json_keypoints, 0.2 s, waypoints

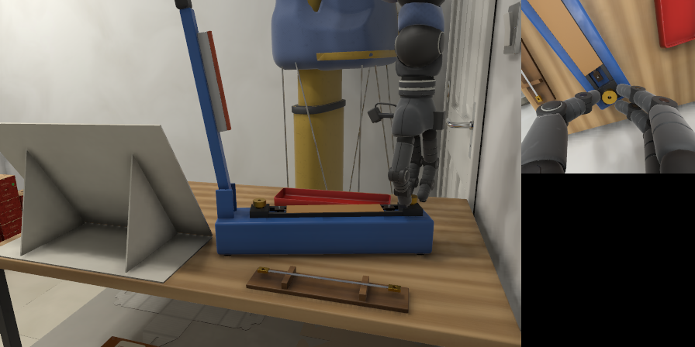R 497 -860 110, 0 0 -100, 10 100 0, 25, tips 0 -25 176, 15 23 178, -15 23 178. Base. Camera 693 -1597 356, -57 78 -27, 81 58 -4
{"arm": {"points": [497.0, -859.5, 230.2, 494.8, -882.3, 110.2, 499.2, -837.2, 110.1], "thumb": [0.0, -24.6, 176.5], "index": [15.2, 23.3, 178.4], "middle": [-15.2, 23.3, 178.0]}, "base": [0.0, 0.0, 0.000]}

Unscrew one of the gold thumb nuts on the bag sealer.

{"arm": {"points": [496.6, -859.4, 230.2, 485.1, -879.2, 110.2, 507.4, -839.8, 110.2], "thumb": [0.0, -24.7, 176.4], "index": [15.2, 23.6, 178.3], "middle": [-15.2, 23.4, 177.9]}}
